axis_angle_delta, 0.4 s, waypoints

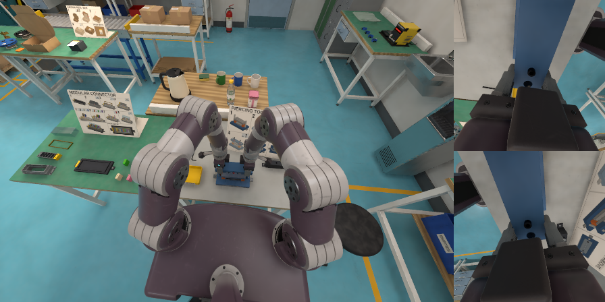R 406 -62 142, 0 0 -100, 100 0 0, 56. L 406 82 142, 0 0 -100, -100 0 0, 56. Base. Camera 15 7 920, 54 6 -84, 10 -99 0

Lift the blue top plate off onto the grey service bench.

right position: -0.1 0.0 1.8; rotation: -0.19 -0.58 0.79 0.6; gripper: 4.6
left position: -0.1 0.0 1.9; rotation: 0.34 0.45 0.82 0.9; gripper: 4.6
base: 0.0 0.0 0.0
